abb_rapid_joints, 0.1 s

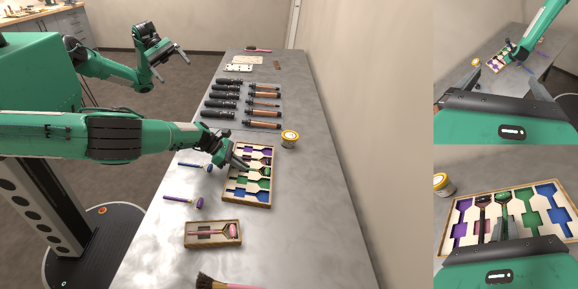R joints 91 3 -125 79 -143 65 114, 752 8 27, 79 -13 -60, -16 -99 0, 11. L joints 28 46 1 140 -107 83 -17, 487 227 302, 63 -59 -51, -78 -48 -40, 110. Torso joints 647. Camera 709 -615 630, -7 78 -63, 100 7 -2
T_ROB_R: MoveAbsJ [91.3,3.3,-124.7,78.8,-142.5,64.5,114.2], vmax, fine, tool0;
T_ROB_R: g_MoveTo 10.5;
T_ROB_L: MoveAbsJ [28.1,45.8,1.3,140.0,-107.0,83.4,-17.5], vmax, fine, tool0;
T_ROB_L: g_MoveTo 110.0;
Set_torso [647.4];

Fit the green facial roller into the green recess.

T_ROB_R: MoveAbsJ [92.0,3.6,-124.3,79.4,-142.1,64.8,113.7], vmax, fine, tool0;
T_ROB_R: g_MoveTo 0.0;
